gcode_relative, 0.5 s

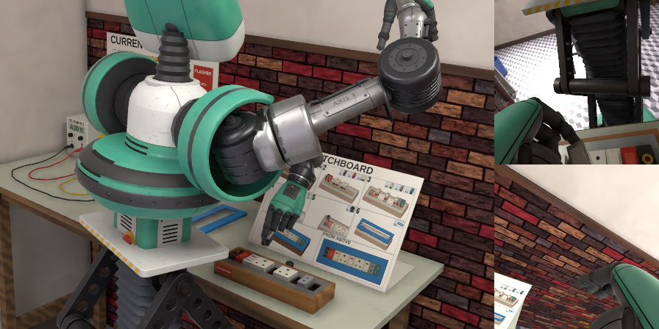R 475 -148 607, 0 0 -100, 100 0 0, 96, tips 15 -12 123, 21 106 124, 4 106 125, -13 107 122, -28 104 102. L 322 52 128, -17 24 -96, 81 58 0, 25, tips 15 -18 124, 15 -71 125, 7 -45 63, -10 -42 56, -22 -42 51. Base. Camera -579 -997 744, 59 75 -31, 80 -60 6

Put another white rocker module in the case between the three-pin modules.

T2 G91 G1 X-9.8 Y-39.0 Z-34.6 A-0.2 B-0.1 C-16.5 S9.7
